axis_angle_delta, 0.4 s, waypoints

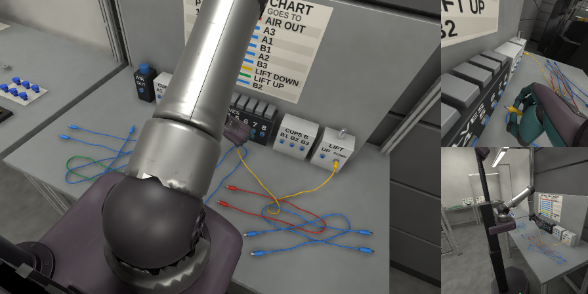R 561 41 934, 39 0 -92, 0 -100 0, 1, tips 19 34 106, 19 57 108, 7 45 62, -10 43 56, -22 42 51. Base. Camera -36 -107 1584, 61 22 -76, 42 -91 7

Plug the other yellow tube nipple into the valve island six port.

position: 0.5 0.2 -0.2; rotation: 0.81 -0.33 0.49 0.2; gripper: 0.0; thumb: 0.1 0.6 -0.3; index: 0.1 -0.6 -0.3; middle: 0.0 0.0 0.1; ring: 0.0 0.0 0.0; little: 0.0 0.0 0.0
base: 0.0 0.0 0.1
